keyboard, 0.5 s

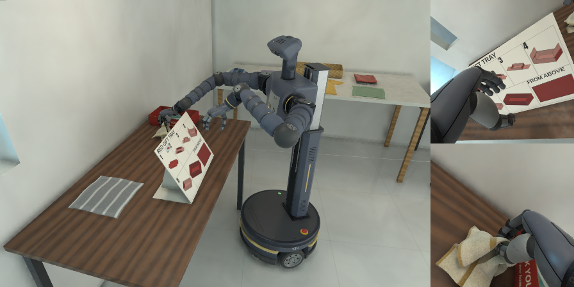R -341 849 1708, -26 96 8, -92 -27 27, 4, tips 15 40 123, 21 59 125, 5 60 125, -13 55 122, -27 57 109. L -12 648 1279, -10 99 0, 99 10 -1, 52, tips 15 -13 124, 21 -80 125, 4 -80 126, -13 -81 122, -27 -83 110. Base. Camera 1703, -1 50 87, 100 1 0

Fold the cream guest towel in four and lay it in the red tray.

R> f13 w1 k1 l2 x4
